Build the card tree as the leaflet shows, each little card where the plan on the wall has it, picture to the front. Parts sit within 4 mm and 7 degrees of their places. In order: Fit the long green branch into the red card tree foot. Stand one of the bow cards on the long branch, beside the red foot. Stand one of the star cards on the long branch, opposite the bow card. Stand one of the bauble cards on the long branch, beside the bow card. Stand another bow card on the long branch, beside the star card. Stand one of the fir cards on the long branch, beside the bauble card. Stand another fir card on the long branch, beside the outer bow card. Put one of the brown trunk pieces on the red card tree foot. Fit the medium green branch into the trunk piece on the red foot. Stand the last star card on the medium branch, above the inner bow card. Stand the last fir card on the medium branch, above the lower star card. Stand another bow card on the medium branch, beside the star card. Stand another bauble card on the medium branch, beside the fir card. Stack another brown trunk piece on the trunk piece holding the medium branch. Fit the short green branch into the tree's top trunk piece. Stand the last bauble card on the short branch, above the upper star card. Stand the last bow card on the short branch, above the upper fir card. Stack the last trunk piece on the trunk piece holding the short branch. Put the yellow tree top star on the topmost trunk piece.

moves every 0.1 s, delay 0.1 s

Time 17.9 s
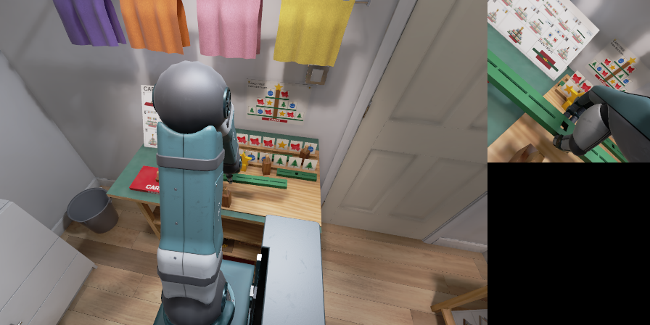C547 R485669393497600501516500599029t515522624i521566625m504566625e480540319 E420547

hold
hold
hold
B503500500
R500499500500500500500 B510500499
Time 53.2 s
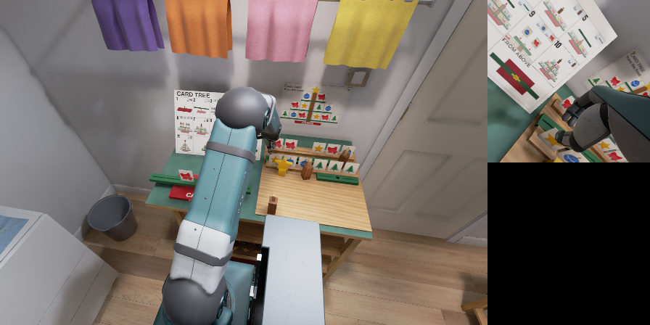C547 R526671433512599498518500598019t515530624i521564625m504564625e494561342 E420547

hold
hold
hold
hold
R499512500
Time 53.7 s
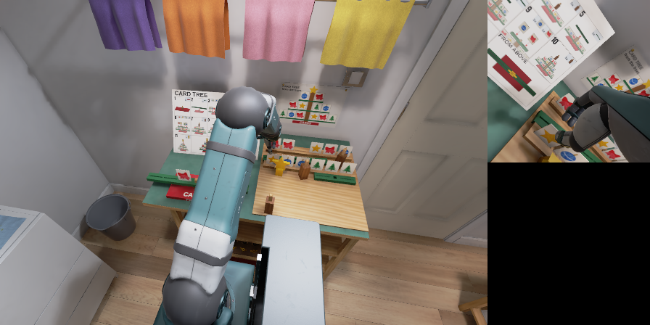C547 R527671433512599498518500598019t515530624i521564625m504564625e497561342 E420547

R497524501
R497527501
R499521500
R499512499500500500500
hold
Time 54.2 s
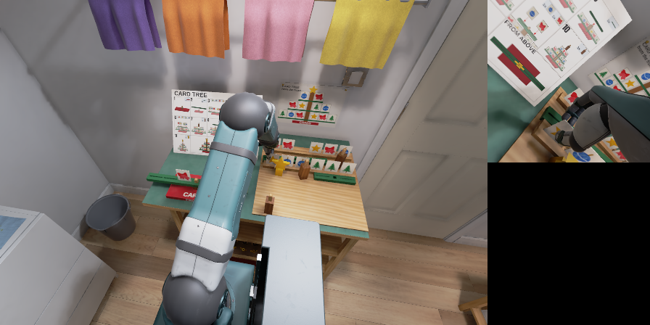C547 R526680433512599498518500598019t515530624i521564625m504564625e497566345 E420547

R500500500
hold
Rt500503500i501496500m500496500
hold
Ri500495500m500496500
Rt500503500i500495500m500496500
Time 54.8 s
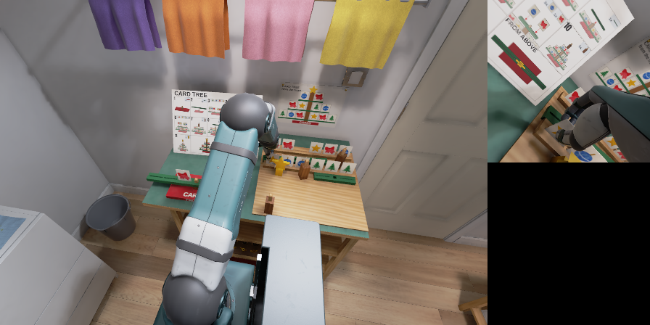C547 R526681433512599498518500598014t516532624i521561625m504560625e498567346 E420547

Ri500495500m500496500
Ri500495500m500496500
Rt499503500i500495500m500496500
Rt499503501i500495500m500496501
Ri500496500m500496501
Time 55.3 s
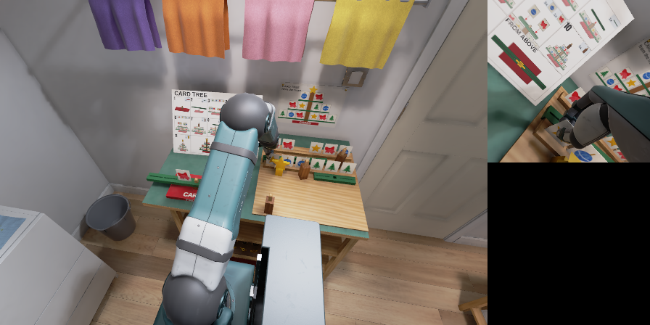C547 R526681433512599498518500598004t515535624i521554626m504555625e498567346 E420547

Rt500504500m500496500
R500499500t500506500
R499492500t500502499i500498499
R498483500t501507497i499494497m500497498
R491475501503499499500t502513495i499490496m500495497
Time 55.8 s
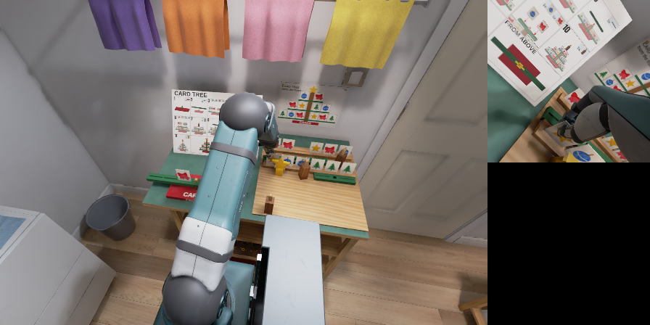C547 R526679433512599498518500598000t515538625i521551626m504551626e497566345 E420547

R485472502505498499500t502516494i499489496m500494497
R485476502504498499500
R488483502503498500500
R493492501502499500500
hold
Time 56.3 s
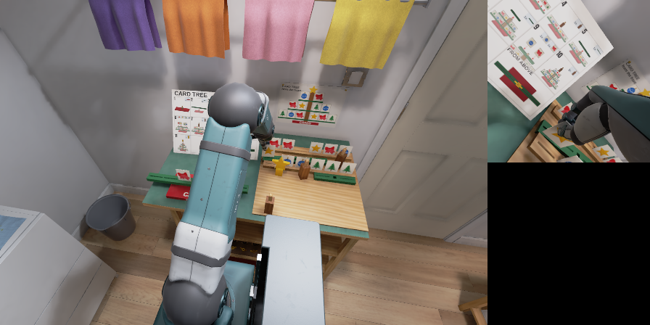C547 R520668434513599505515493599000t515539624i522549625m504550625e493559340 E420547

hold
hold
B503500500
B513500500
B527500500
B541500499
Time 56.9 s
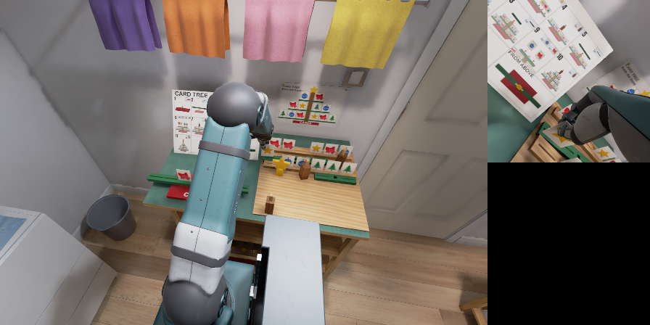C547 R519668434513599505515493599000t515539624i522549625m504550625e492558340 E420547

B552500498
B559500498
B563500498
B563500498
B559500498
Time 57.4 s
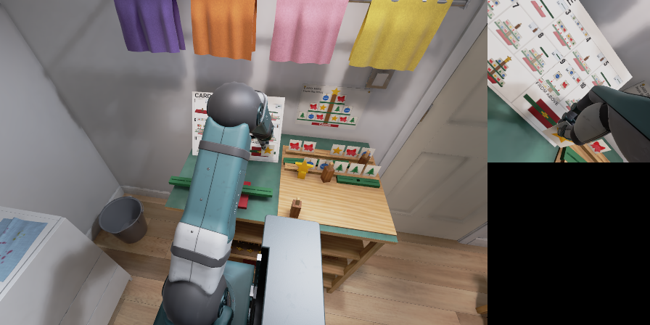C547 R519668434513599505515493599000t515539624i522549625m504550625e490558341 E420547

B552500498
B542500498
B529500499
B513500500
hold
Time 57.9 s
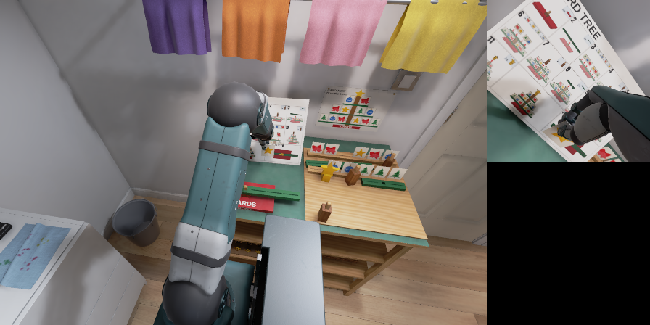C547 R520668434513599505515493599000t515539624i522549625m504550625e494558340 E420547

hold
hold
hold
hold
hold
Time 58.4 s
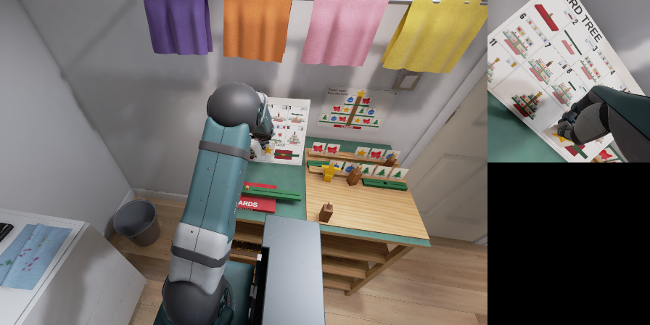C547 R519668434513599505515493599000t515539624i522549625m504550625e493558340 E420547

R497499487
R493498472500501501500
R490496459499501501500
R489496451499501501500
R488497448498502501500
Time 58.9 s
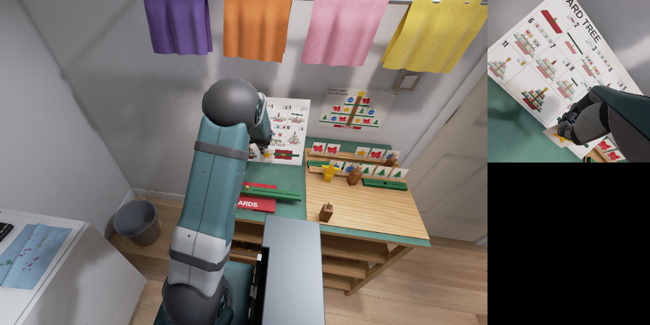C547 R517667424512599505516493599000t515539624i522549625m504550625e492553335 E420547

R488497448498502502500
R488497451
R489498454499502501500
R491499461
R493501469498501501500
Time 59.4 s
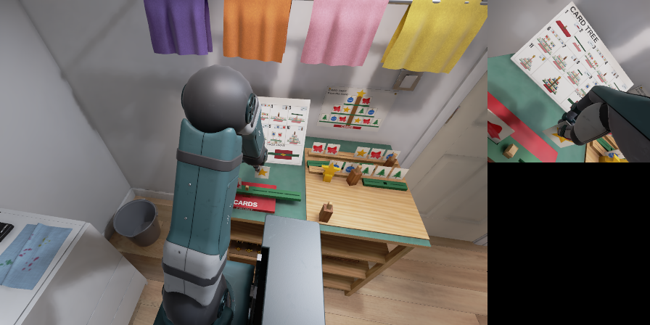C547 R511665399511599503519495598000t515539624i522549625m504550625e488542320 E420547

R496506481
R499509492
R500509498
R500506499
hold
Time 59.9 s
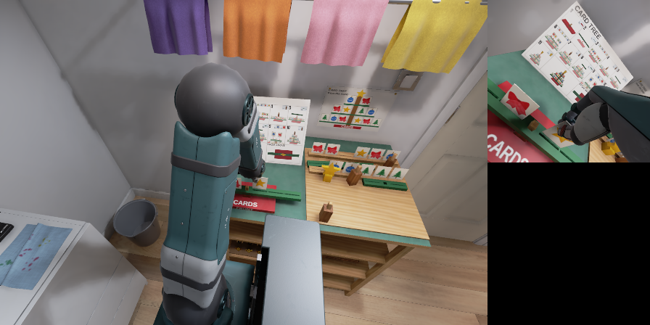C547 R509668389510599501520497598000t515539624i522549625m504550625e487540318 E420547

hold
R500500501
hold
Rt502516494i498490495
hold
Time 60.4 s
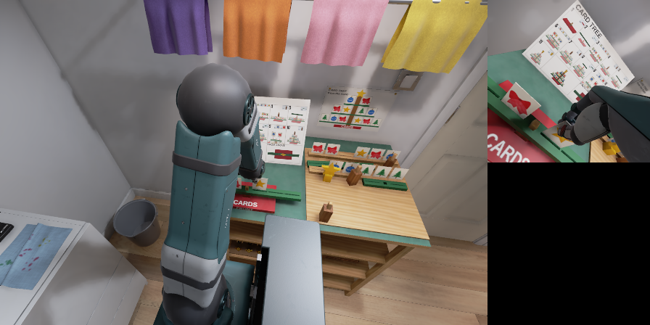C547 R509669389510599501520497598000t515539624i522549625m504550625e488541318 E420547

R501501500
R502502500501501500500
R502502500
R502503500
R501503500
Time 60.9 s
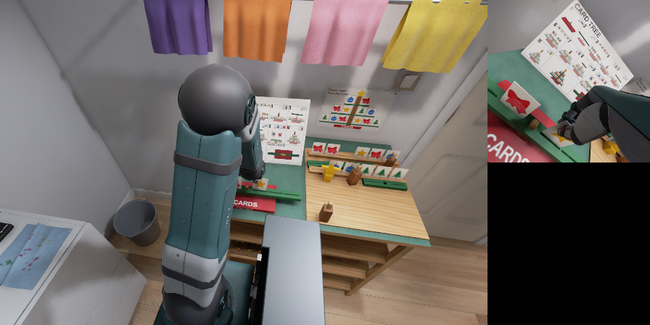C547 R509670389510599502521496598000t515539624i523549625m504551625e488541319 E420547

R501504500
R500505500
R500505500
R500505500
R500506500
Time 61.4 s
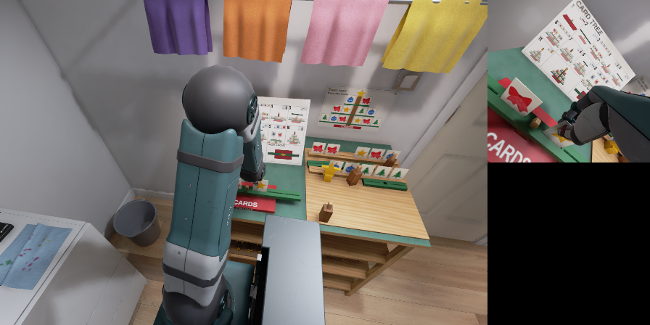C547 R509672390510599502521496598000t515539624i523549625m504551625e489542321 E420547

R500505500
hold
hold
hold
Rt501508497i498495498m500497498
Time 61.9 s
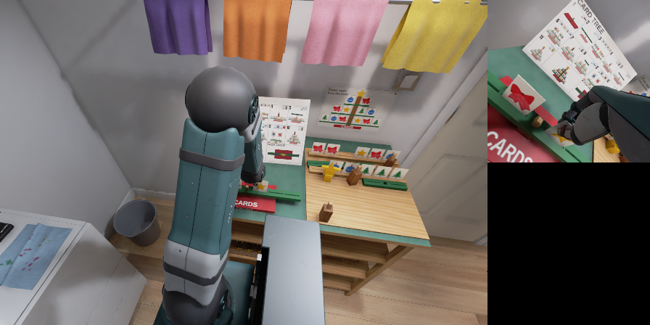C547 R510673390510599502521496598000t515539624i523549625m504551625e489543322 E420547

Rt500499500i500499500m500499500
Rt500498500i501502500m500502500
Rt500496500i501504500m500505500
Rt500493499i502515501m500511499
Rt500493500i499512500m500510500
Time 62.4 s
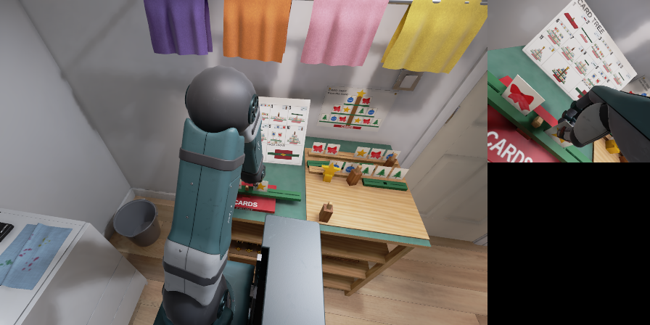C547 R509673390510599502521496598001t515536624i523551625m504553625e489543322 E420547

Rt500498500i498508500
Ri498501500
R500494500
R500483500
R504476508500499499500
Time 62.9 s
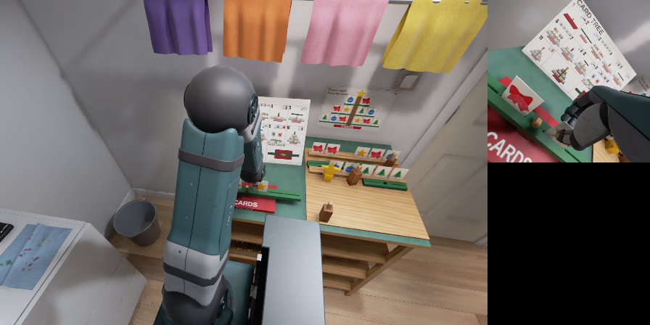C547 R509673389510599502521496598016t515532624i522562626m504562625e489543322 E420547

R511476523499499499500
R516484537498499499500
R519492543497499499500
R517498538498499499500
R513499530499499499500
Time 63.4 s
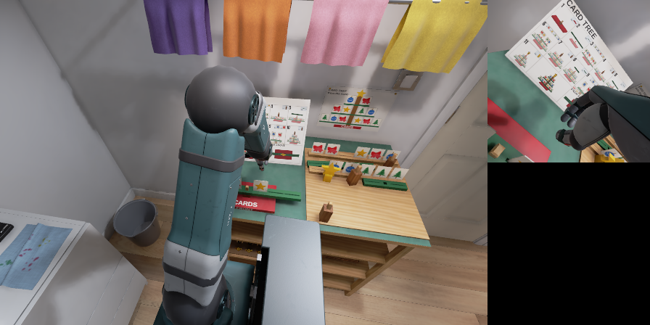C547 R516663405512599499519499598015t515532624i522561626m504562625e489543321 E420547

R508500519m500499500
R504500508
R501499501500500500500
R500499499
R500500500
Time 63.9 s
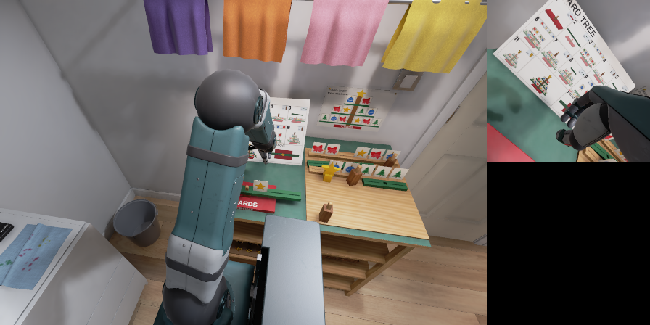C547 R519663411512599498518500598015t515532624i522561626m504562625e491546326 E420547

B498500500
B490500500
B479500500
B468500501
B458500501
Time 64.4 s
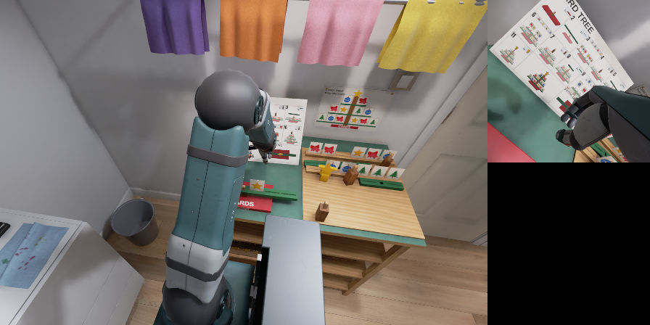C547 R520663411512599498518499598015t515532624i522561626m504561625e492546326 E420547

B449500501
B441500502
B436500502
B432500502
B431500502
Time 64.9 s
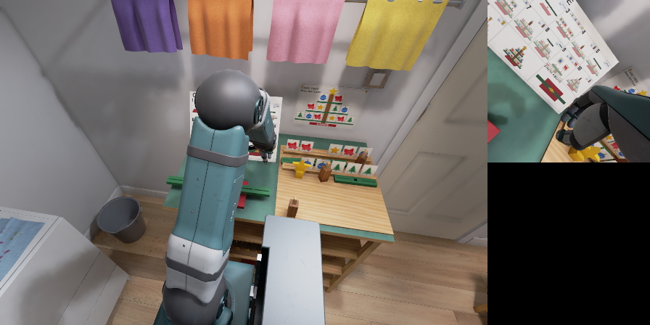C547 R519663411512599498518499598015t515532624i522561626m504561625e488546327 E420547

B430500502
B432500502
B437500501
B443500501
B451500501
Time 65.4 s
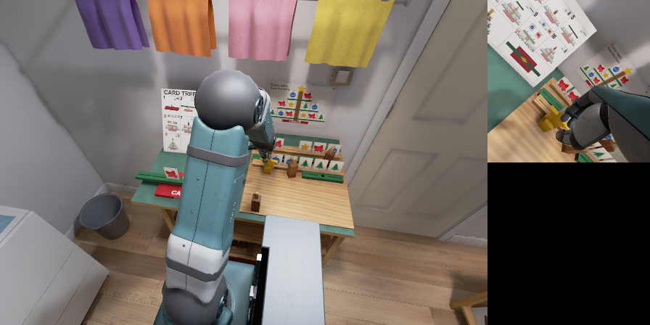C547 R519663411512599498518499598015t515532624i522561626m504561625e488546327 E420547

B460500501
B470500501
B480500501
hold
hold
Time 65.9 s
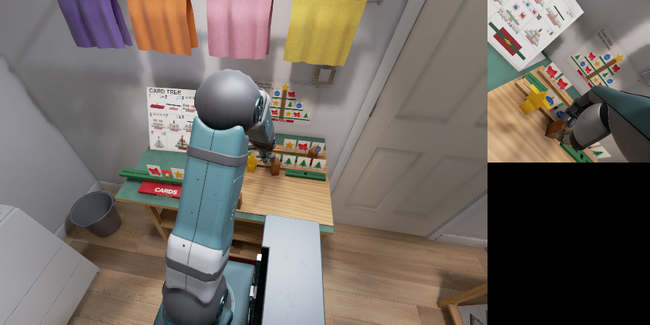C547 R519663411512599498518499598015t515532624i522561626m504561625e491546327 E420547

hold
hold
hold
hold
hold
